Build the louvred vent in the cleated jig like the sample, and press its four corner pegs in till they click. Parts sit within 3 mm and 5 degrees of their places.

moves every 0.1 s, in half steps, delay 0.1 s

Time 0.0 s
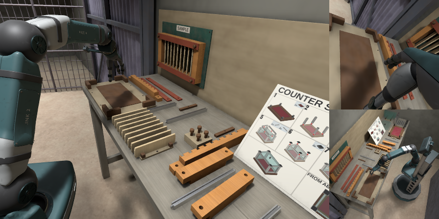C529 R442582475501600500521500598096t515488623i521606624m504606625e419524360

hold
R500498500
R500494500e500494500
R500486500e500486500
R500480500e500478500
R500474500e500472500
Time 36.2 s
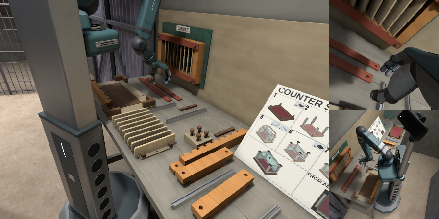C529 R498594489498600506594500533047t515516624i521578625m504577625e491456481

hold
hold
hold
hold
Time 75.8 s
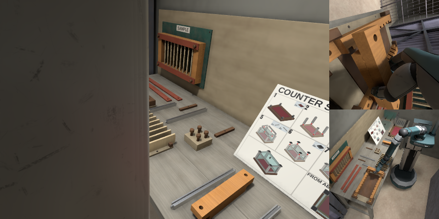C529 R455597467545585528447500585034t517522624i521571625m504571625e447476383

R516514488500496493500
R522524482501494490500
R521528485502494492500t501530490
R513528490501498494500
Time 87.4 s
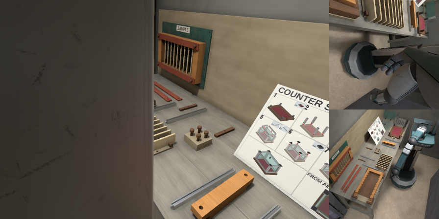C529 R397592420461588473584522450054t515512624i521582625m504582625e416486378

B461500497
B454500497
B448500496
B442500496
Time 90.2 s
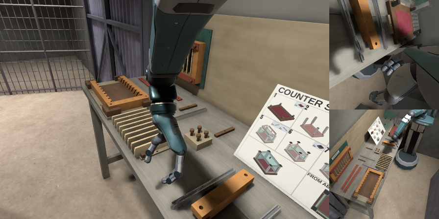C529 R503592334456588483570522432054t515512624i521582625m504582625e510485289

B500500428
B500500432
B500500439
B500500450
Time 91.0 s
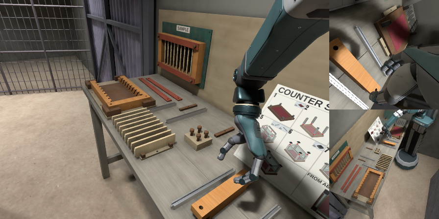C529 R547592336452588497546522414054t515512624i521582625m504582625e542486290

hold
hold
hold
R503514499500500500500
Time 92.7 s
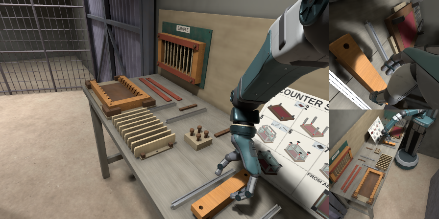C529 R547608335451587495547522414054t515512624i521582625m504582625e543500291

R503550499
R500536500
R500518500
hold
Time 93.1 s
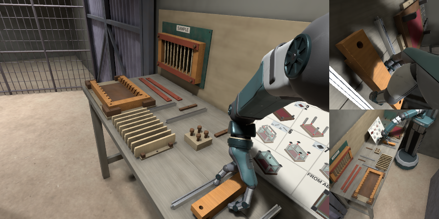C529 R548618335451587495547522414054t515512624i521582625m504582625e543512290

hold
R500500500
Rt500505500i500495500m500495500
hold
Rt500505500i500495500m500495500
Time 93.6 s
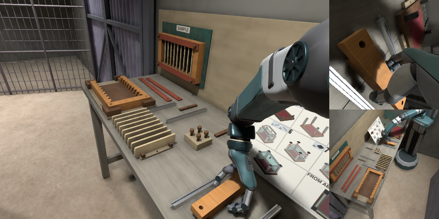C529 R548619335451587495547522414052t515513624i521580625m504581625e543512290

Rt500504500i500495500m500495500
Rt500504500i500495500m500495500
Ri500495500m500495500
Rt500499500i499500500m500499500
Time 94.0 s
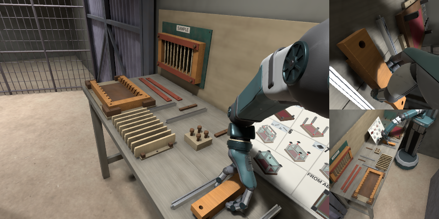C529 R548619335451587495547522414040t515519624i521574625m504574625e543512290

Rt500511498i499494499m500497499
Rt502524495i499487497m500494498
Rt502531491i500481495m500490497
R500496500
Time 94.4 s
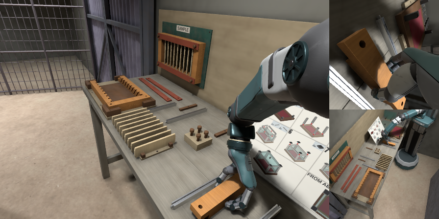C529 R548619335451587495547522414037t515521624i521572625m504573625e543512290

R500480500t502530490i500479494m501488496
R500458500t502529491
R500430500
R500406500
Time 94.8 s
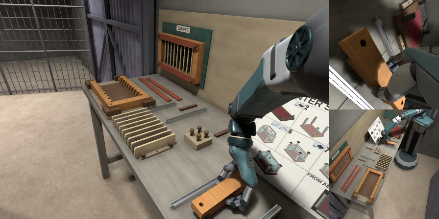C529 R547615335451587495547522414035t515522624i522572625m505573625e543507290

R498394499503494504500
R496396498507486508500
R492416498511478513500
R490438497513472514500
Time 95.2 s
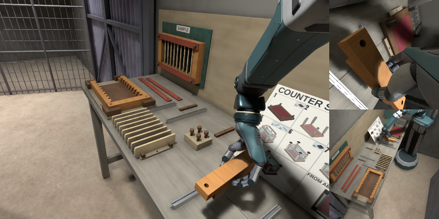C529 R547594335449586496550526417035t515522624i522572625m505573625e543486290

R488454498515468515500
R489462499517468516500
R489464499516468513500
R489464499516468513500
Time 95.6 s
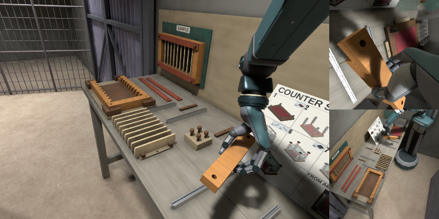C529 R544583335442581493563540433035t515522624i522572625m505573625e542472286

R488468498516466513500
R488472498514466512500
R488476498515466510500
R489482499515466510500
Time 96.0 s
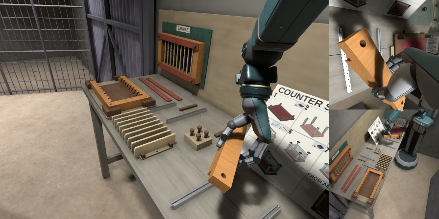C529 R542576334437576487573552456035t515522624i522572625m505573625e541463283

R489488499516466508500t503529491i498479494
R490494497514466508500
R490496497514466508500
R488500498515466506500
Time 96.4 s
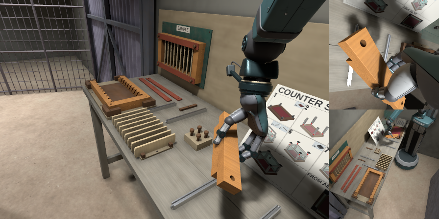C529 R539574333436574479577561481035t516522624i521572625m505573625e539458280

R488500498515466506500
R488500498513466505500
R489500499513464505500
R488500498514464503500
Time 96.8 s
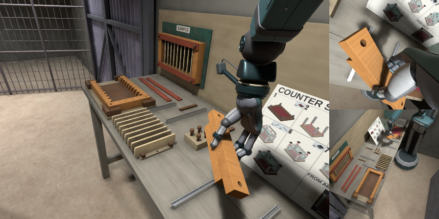C529 R537574333439574471576565507035t516522624i521572625m504573625e538455279

R488500498514464503500
R488500498512464502500
R488500498512466502500
R488500498513466500500
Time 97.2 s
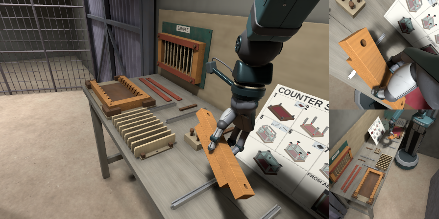C529 R534574332447576463569565534035t516522624i521572625m504573625e536452277

R488500498513464500500
R486498497512464499500
R486498497512464499500
R487500495513464498500
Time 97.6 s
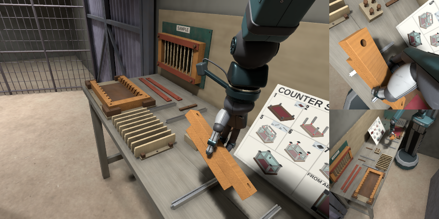C529 R532575331457580457557561556035t516522624i521572625m504573625e534450276

R487500495513464498500
R486498497513464498500
R486500497511464497500
R487500495512464495500
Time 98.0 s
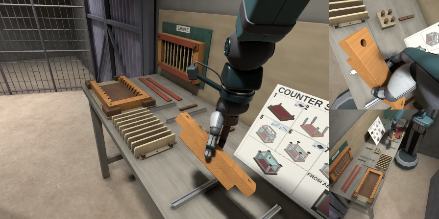C529 R529575330471584455540554574035t516522624i521572625m504573625e532448274

R487500495512464495500
R487498495512464495500
R485498494512464495500
R485500494513464493500
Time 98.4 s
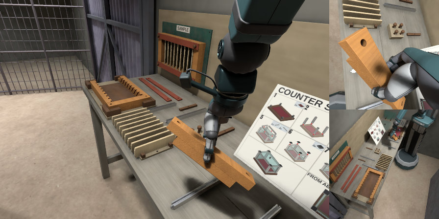C529 R527575330486589457520546587035t516522624i521572625m504573625e530446273

R485500494513466493500
R486500492511466492500
R486500492511464492500
R485504494512464490500
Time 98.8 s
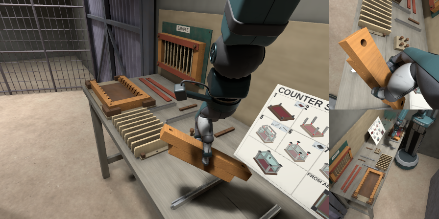C529 R525576328501593463499537593035t516522624i521572625m504573625e528444271

R486510492512466490500
R486514492512466490500
R486518492512466490500
R486522492513466489500
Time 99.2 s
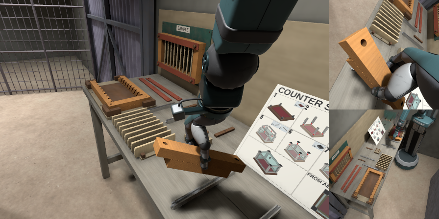C529 R523578328516595474477530593035t516522624i521572625m504573625e525443271

R487528491513466489500
R487532491513466489500
R486534492514466487500
R487536491514466487500
